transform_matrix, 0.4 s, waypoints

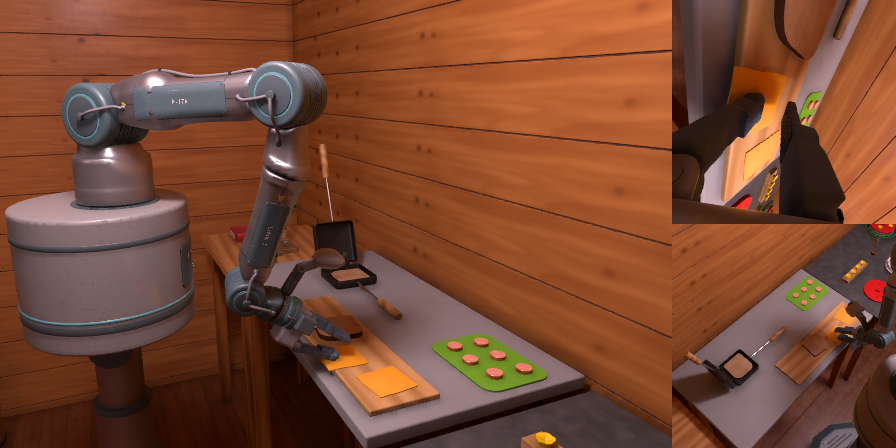R 478 -138 53, 80 16 -58, 57 11 82, 26. Base. Camera 250 -1153 568, 20 95 -24, 98 -21 0
matrix: -0.197 0.566 0.801 0.478 0.980 0.112 0.163 -0.138 0.003 0.817 -0.577 0.053; gripper: 0.026
base: 0.000 0.000 0.000

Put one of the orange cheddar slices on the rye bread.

matrix: -0.189 0.609 0.770 0.475 0.982 0.112 0.152 -0.139 0.006 0.785 -0.619 0.054; gripper: 0.028
